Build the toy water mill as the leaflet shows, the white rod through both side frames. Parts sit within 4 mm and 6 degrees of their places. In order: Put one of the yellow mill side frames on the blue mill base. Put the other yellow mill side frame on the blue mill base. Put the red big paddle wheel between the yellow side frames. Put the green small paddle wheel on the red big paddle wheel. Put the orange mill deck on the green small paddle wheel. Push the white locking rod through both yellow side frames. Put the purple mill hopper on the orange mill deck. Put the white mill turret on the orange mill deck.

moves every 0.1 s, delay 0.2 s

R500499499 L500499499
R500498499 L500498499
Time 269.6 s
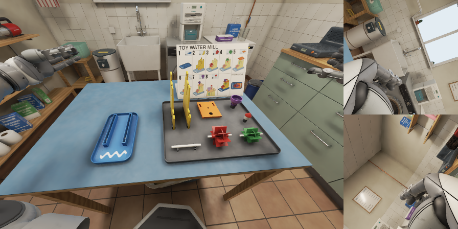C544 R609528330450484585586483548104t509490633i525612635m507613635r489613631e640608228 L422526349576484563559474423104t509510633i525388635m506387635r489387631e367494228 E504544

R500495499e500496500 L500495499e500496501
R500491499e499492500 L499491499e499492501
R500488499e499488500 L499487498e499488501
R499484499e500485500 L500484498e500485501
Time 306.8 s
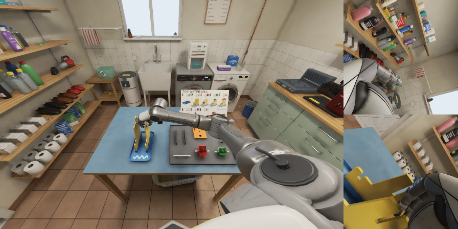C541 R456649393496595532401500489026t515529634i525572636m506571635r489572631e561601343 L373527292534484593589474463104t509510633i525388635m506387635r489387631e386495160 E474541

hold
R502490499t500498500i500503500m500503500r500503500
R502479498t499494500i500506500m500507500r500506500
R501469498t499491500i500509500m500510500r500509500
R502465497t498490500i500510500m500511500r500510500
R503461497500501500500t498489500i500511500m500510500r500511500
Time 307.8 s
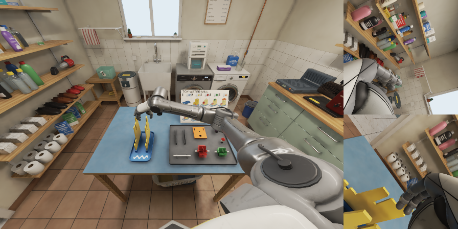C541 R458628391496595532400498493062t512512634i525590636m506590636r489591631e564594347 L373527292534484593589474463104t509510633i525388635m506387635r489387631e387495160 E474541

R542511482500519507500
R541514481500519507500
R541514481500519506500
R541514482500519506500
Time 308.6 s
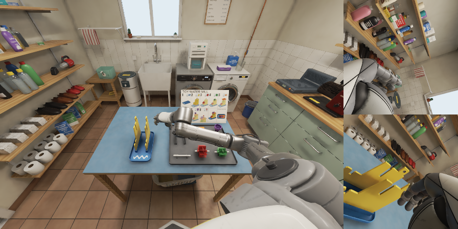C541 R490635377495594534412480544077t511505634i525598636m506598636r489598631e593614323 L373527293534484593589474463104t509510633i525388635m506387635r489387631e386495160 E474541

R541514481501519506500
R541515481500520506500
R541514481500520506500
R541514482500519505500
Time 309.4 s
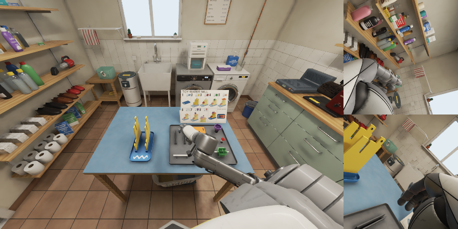C541 R524646362497593537453466582077t511505634i525598636m506598636r489598631e607631278 L373527293534484593589474463104t509510633i525388635m506387635r489387631e386495161 E474541

R541514481500520506500
R540514482500519505500e492502447
R537513483501517505500e491499452
R529510486501514504500
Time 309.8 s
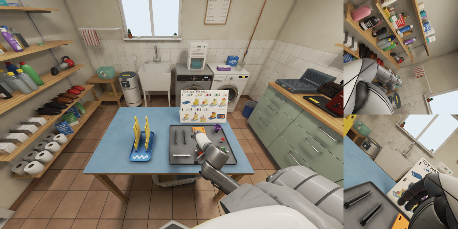C541 R541651355498593538481463591077t511505634i525598636m506598636r489598631e606635254 L372527293534484593589474463104t509510633i525388635m506387635r489387631e385495161 E474541

R521508490500510502500
R511504495500505501500
R505502498500502500500
hold
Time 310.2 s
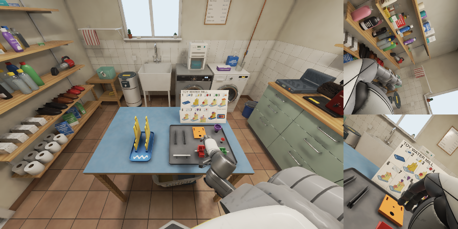C541 R551655350500592538499462592077t511505634i525598636m506598636r489598631e603635238 L372527293534484593589474463104t509510633i525388635m506387635r489387631e385495161 E474541

hold
hold
hold
R501506502
R501513505
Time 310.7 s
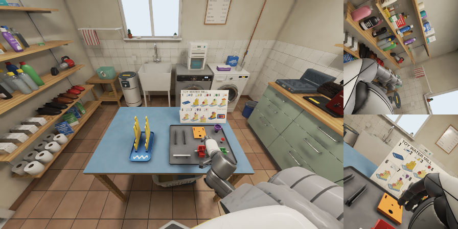C541 R552656350500592538500462592077t511505634i525598636m506598636r489598631e602635237 L372527293534484593589474463104t509510633i525388635m506387635r489387631e385495161 E474541

R501519508
R501521509
R501521508
R501518507
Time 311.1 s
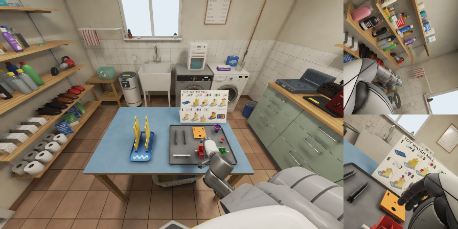C541 R552662352500592538500462592077t511505634i525598636m506598636r489598631e600636237 L372527293534484593589474463104t509510633i525388635m506387635r489387631e385495161 E474541

R501516506
R501513505e498502503
R501507502
R501502500
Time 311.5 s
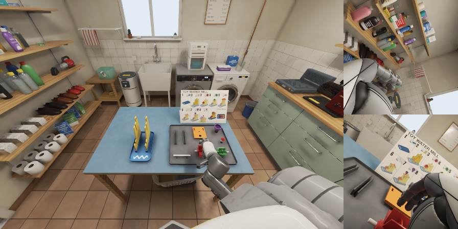C541 R552670355500592538500462592077t511505634i525598636m506598636r489598631e597638238 L372527293534484593589474463104t509510633i525388635m506387635r489387631e385495161 E474541

hold
hold
Rt500499500m500498500r500498500
Rt500502500i500496500m500495500r500495500
Rr500495500
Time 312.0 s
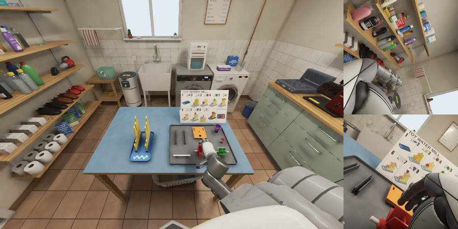C541 R552671356500592538500462592077t511505634i525598636m506598636r489598631e597638238 L372527293534484593589474463104t509510633i525388635m506387635r489387631e385495161 E474541

Rm500495500r500495500
Rt500502500i500496500m500495500r500495500
Rm500495500r500495500
Rt500502500i500496500m500495500r500495500
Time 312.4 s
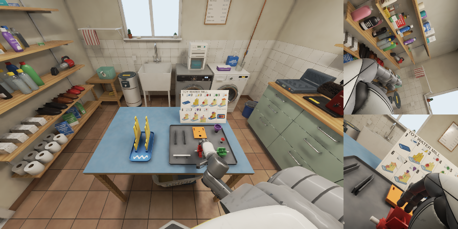C541 R552671356500592538500462592070t511506634i525594636m506592636r489592631e597638238 L372527293534484593589474463104t509510633i525388635m506387635r489387631e385495161 E474541

Rt500502500i500496500m500495500r500495500
Ri500496500m500495500r500495500
Rt500503500i500495500m500495500r500495500
Ri500495500m500495500r500495500
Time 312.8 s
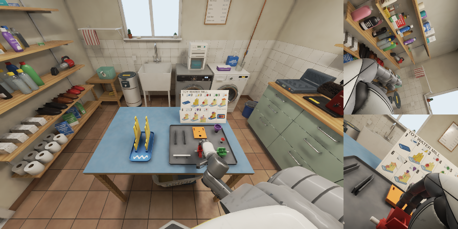C541 R552671356500592538500462592062t512509634i525589636m506585636r489585631e597638238 L372527293534484593589474463104t509510633i525388635m506387635r489387631e385495161 E474541

Rt501503500i500495500m500494500r500495500
Rt500499500i500494500m500499500r500501500
Ri500494500
Rt500505499i500497499m500497499r500499500
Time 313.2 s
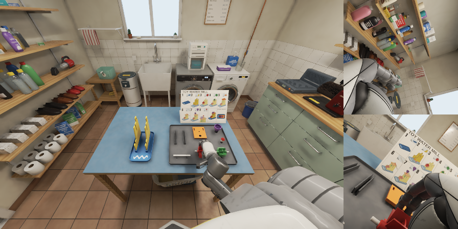C541 R552671356500592538500462592056t512509634i525583636m506580636r489581631e597638238 L372527293534484593589474463104t509510633i525388635m506387635r489387631e385495161 E474541

Rt501521498i499492498m500493498
Rt503534495i499486496m500490497r500496499
Rt503536494i498482496m500489497r500495499
R501498500t503537493i498480496m500486497r500494499
